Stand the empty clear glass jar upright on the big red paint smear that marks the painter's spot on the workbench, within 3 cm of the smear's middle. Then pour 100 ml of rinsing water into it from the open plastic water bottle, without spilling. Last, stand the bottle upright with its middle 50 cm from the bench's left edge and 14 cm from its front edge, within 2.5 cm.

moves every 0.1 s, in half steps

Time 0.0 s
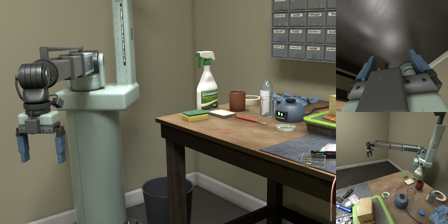C512 R413588509500600500401500517094e412532534

hold
R512500508500498500500
R526498520499494497500
R550496539498486495500
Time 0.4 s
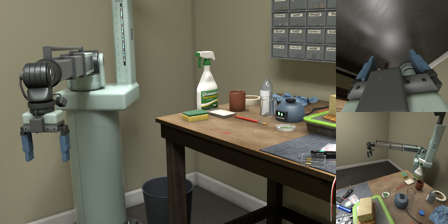C512 R417588512501600500401501514094e413532536

R570494556497478492500
R584494568497474492500
R590492573498470490500
R589492572498468490500
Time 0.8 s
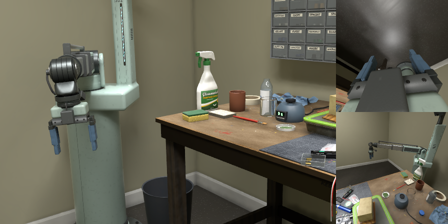C512 R435586526508600499400507494094e425531550

R590492573497466489500
R591494572497466487500
R591494572497464487500
R590494571497464487500
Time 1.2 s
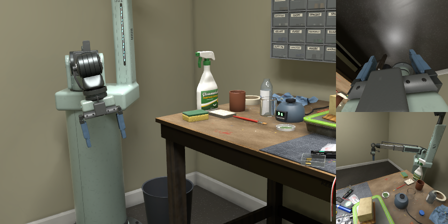C512 R454585542516599499406515469094e437530564

R583492570496464487500
R584492568497462485500
R581494566497462487500
R582494564497462487500
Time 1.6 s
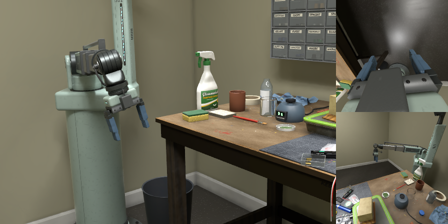C512 R471583556525597502420522444094e448530577

R578494563497464487500
R577494564497464487500
R575494563497464487500
R575492563496462487500
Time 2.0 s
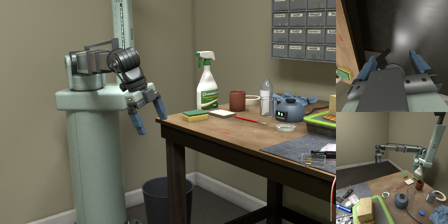C512 R485582568531595507437526427094e458530587

R575492561496462487500
R575494563497462487500
R572494562497464487500
R574494562498464486500
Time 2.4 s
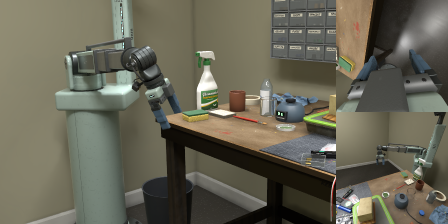C512 R502581582537592515464529411094e469530595

R572494562497462487500
R572494562497462487500
R572492562497462487500
R570492561497464487500
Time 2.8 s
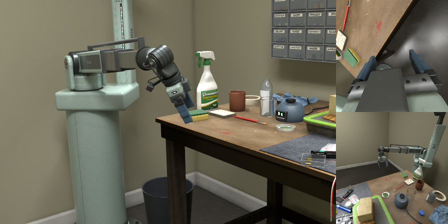C512 R518579595540589524493529404094e480531602

R570494561497464487500
R572494562497464487500
R572494562497464487500
R572492562497464487500
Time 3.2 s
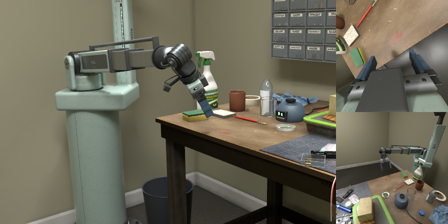C512 R533578608540586532521526406094e493531609

R572492562496464487500
R574494565496462487500
R574494565497464487500
R576494566497464487500
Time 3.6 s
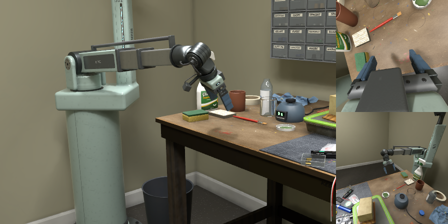C512 R549577622538583541548520414094e508531616

R577492569497464487500
R581492571497464487500
R582492572497464487500
R584492572497464487500
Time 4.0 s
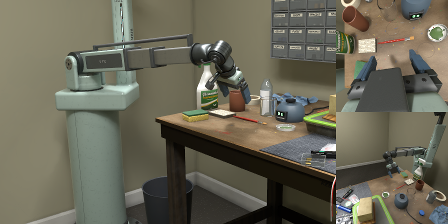C512 R566575637533581548570513430094e526531625

R585492575497464487500
R585492575497466487500
R585492575497468489500
R586492573498470490500
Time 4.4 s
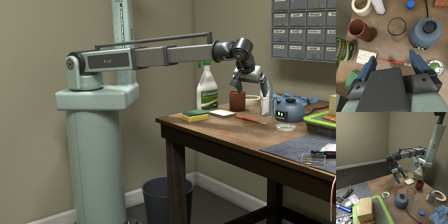C512 R584573653527580554586505449094e545530635

R584494572498472490500
R572494562497478492500
R555496546498484495500
R532496525500492496500
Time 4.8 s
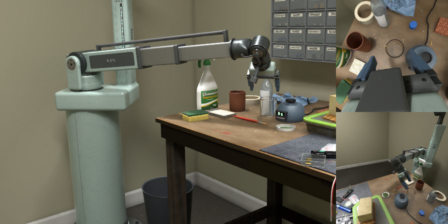C512 R597573665523579557593500463094e562529644

hold
R501500503
hold
R500500500
hold
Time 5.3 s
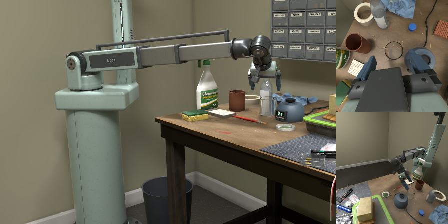C512 R598572665523579557593500463094e563529645

hold
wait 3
R503506504502494501500
R508512506504488500488
R512520511507480499500
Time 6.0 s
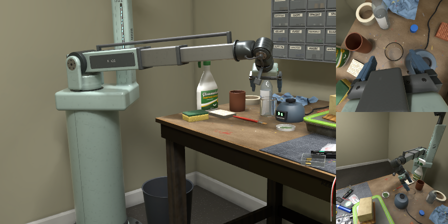C512 R599574666520578560595500468094e565531644

R513524514508474497500
R514528516510470498500
R511528517510470498500
R508528515510472498500
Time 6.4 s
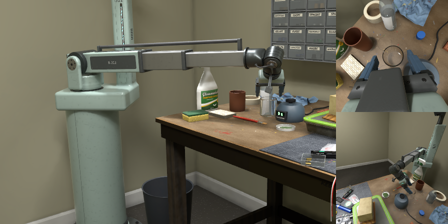C512 R601579669509574567599501486082e574538643

R504526513508478497500
R502530514505486498500
R501534516
R500530513
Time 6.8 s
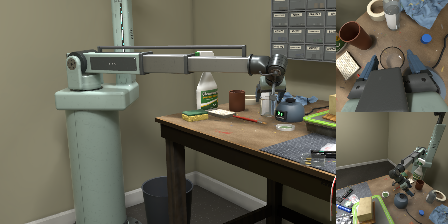C512 R602586673502571571600500497082e579545643

R501528512
R500518509
hold
hold
hold
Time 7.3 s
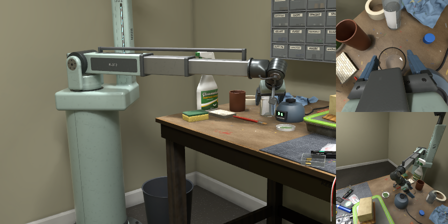C512 R602589674502571571600500497082e579548645

R500500500500500500494
hold
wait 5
R500498500500500500494
hold
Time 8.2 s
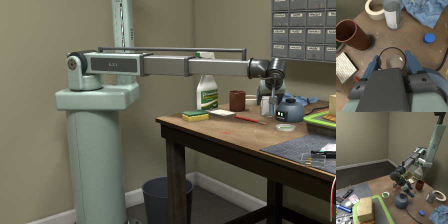C512 R602589674502571571600500497072e579548645

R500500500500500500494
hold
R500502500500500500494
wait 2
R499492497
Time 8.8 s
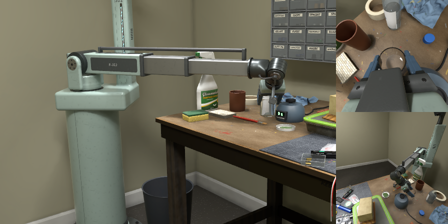C512 R602589674502571571600500497068e579548645

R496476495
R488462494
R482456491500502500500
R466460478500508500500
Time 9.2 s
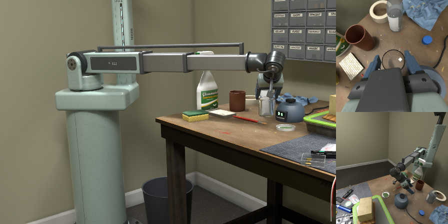C512 R599581672503571571600500496068e576542644

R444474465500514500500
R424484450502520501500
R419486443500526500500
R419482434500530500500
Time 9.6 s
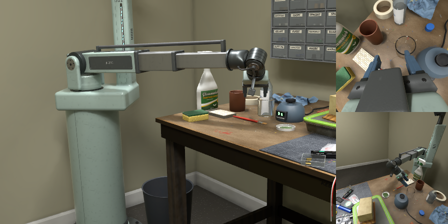C512 R583577661515571569598500479066e558538637

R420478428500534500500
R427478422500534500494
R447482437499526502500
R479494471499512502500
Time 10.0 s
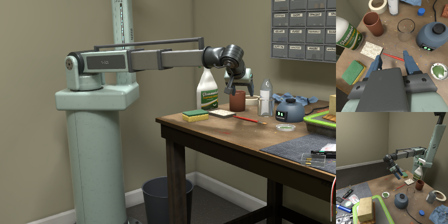C512 R571573648528571565592500460057e536534627

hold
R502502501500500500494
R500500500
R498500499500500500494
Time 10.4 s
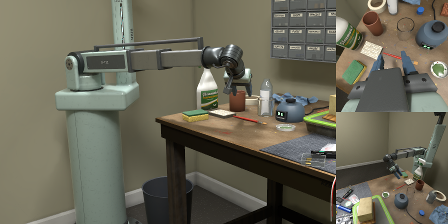C512 R571573647529571565591500459046e535534626

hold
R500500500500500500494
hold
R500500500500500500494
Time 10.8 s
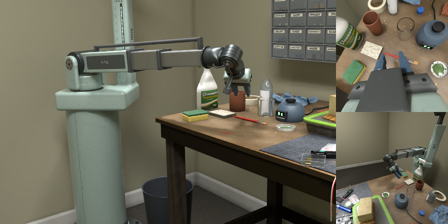C512 R571573647529571565591500459038e535534626

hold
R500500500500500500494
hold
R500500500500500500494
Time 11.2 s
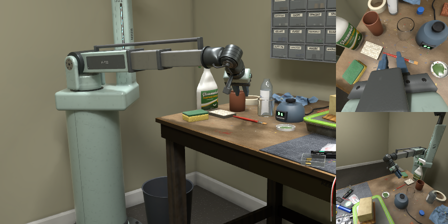C512 R571573647529571565591500459022e535534626

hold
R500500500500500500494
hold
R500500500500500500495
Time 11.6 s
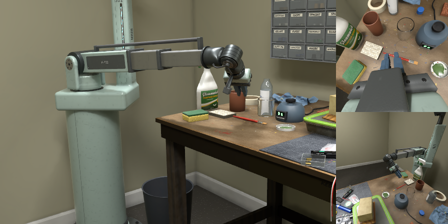C512 R571573647529571565591500459014e535534626

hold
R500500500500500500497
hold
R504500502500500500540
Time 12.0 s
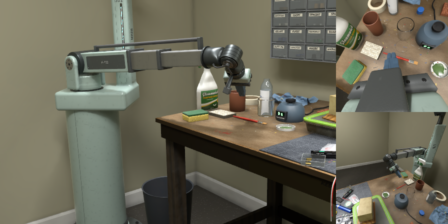C512 R571573647529571565591500459000e535534626

R515502510499498502540
R529504517497494501540
R546506528495490502540
R560508535492486503540
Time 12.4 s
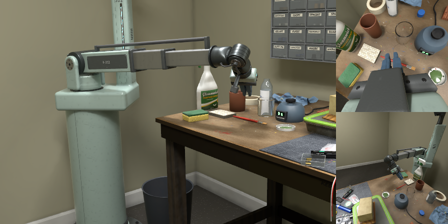C512 R578574652524573564593500464015e542534629

R568508539492484503540
R566508538492484503540
R565508540490484502540
R562508536490484502540
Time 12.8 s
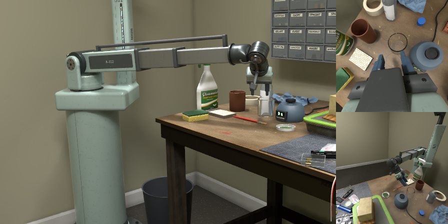C512 R592576660516577561597500475051e560533637

R549506527495490502540
R536504521497494501539
R517502511
hold
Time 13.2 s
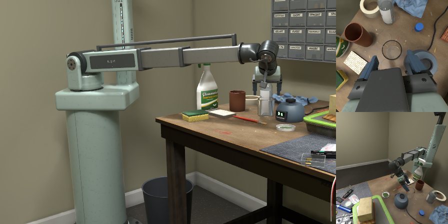C512 R598577664513579560598500480087e569533642

hold
hold
hold
R503504508503496499500
R504512518507490499494
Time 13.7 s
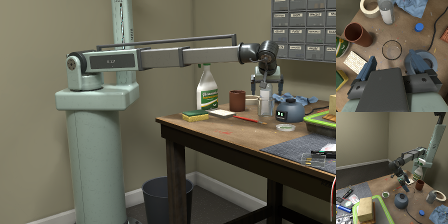C512 R598577664512578561598500480094e569534642

R505522525510484498500
R506528528514480498500
R505532525513480500500
R503532520512484499494
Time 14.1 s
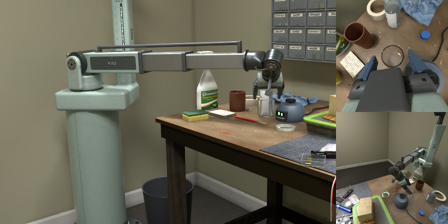C512 R599583670504573569600500493088e575541642

R502532519
R500532518
R498530517
R500526513
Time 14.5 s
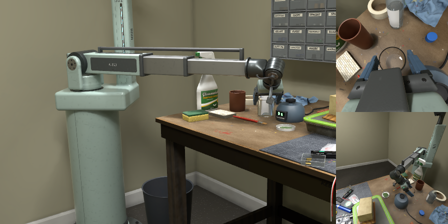C512 R599589673502571571600500497082e576548645

R501516507
R501506503
hold
hold
R500500500500500500492
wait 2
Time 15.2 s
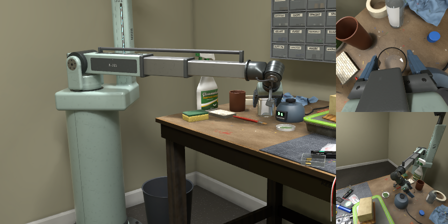C512 R599591674502571571600500497082e576550646

hold
hold
R500498500500500500492
hold
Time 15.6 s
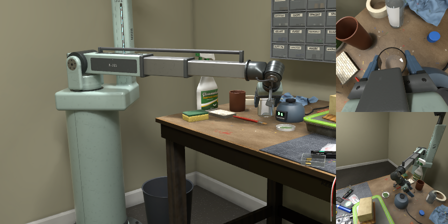C512 R599591674502571571600500497070e576550646

R500500500500500500492
R500500500
R500500500500500500492
R500494500
R498484499
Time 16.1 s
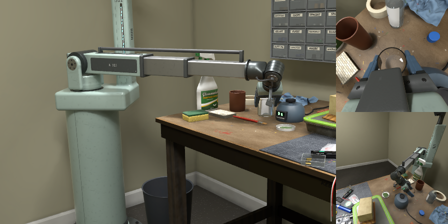C512 R599591674502571571600500497070e576550646

R495472497
R492460494
R484460487500502500500
R472470479500506500500
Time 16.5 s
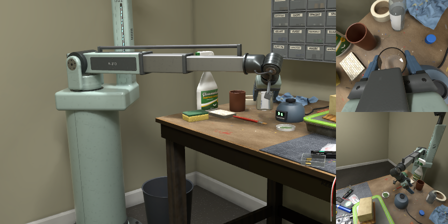C512 R597583672503571570600500496070e574544645

R455478466500512500500
R440482451500518500500
R430484439500524500500
R426484430500528500500
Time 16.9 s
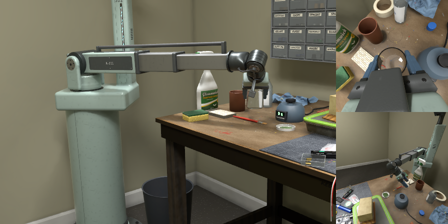C512 R584580662513571569598500481070e558540637

R430484430500530500500
R430482426500534500500
R435480424500534500500
R438480419500536500500
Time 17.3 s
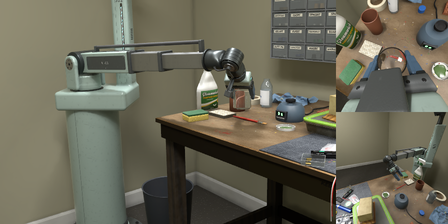C512 R570576646530571564591500458070e536537626

R445486415500534500500
R450492409500534500500
R455504407500532500500
R457520408500532500500
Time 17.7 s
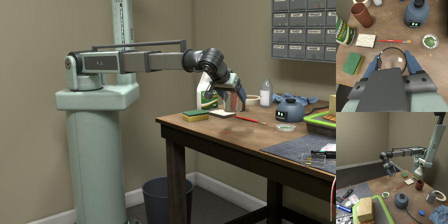C512 R559575627545570555578500437070e518535615

R459538418500528500500
R459552427500526500500
R468554448499520502500
R482550470499512502500
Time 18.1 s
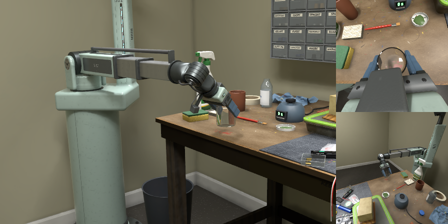C512 R552585613553571547566500425070e506544606

R491542486500506500500
R497532496
R500520500
hold
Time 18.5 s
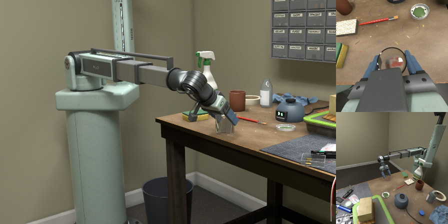C512 R551591612554570546565500424070e505550605

hold
hold
R500500500499500502524
hold
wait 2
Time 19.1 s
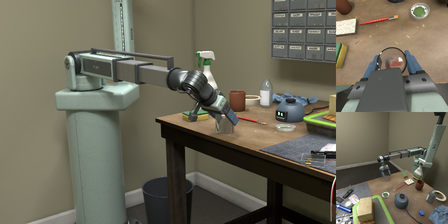C512 R551591612554571546565500424072e505550605

hold
hold
hold
hold
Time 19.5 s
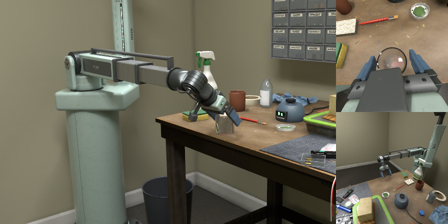C512 R551591612553571546565500424094e505550605

R499492502
R500476500
R500458500
R500444500
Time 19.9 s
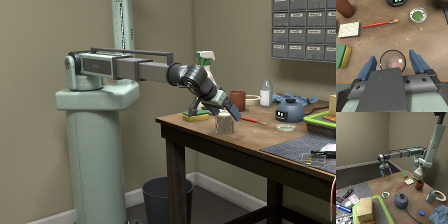C512 R551585612553571546565500424094e505546605

R508444511500502500500
R524456523500506500500
R541464543499512502500
R555462560501518503500
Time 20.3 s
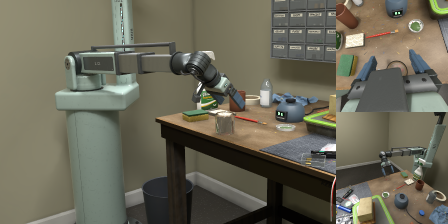C512 R557576619555572542560501420094e508537611

R562460572500520504500
R564462573500522504500
R563460575500526504500
R562462577500528504500
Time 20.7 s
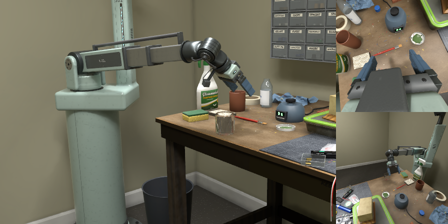C512 R570567634559574532545503411094e517529630

R559462578497528505500
R558462579499528506500
R556464578500530504500
R556466580500530504500
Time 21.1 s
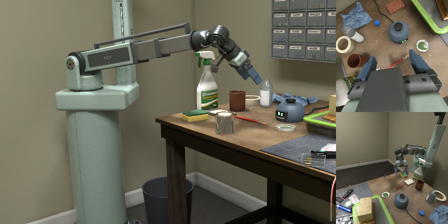C512 R583560651562577518525503403094e526521652

R551468585499530506500
R550468586499530506500
R547472587499532506500
R546476591499532506500
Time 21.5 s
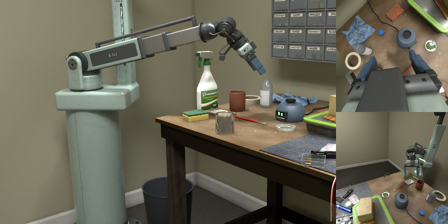C512 R593554669560580504503503400094e535514674

R539480594500530504500
R536488597500530504500
R529498596499528506500
R525510600501528507500
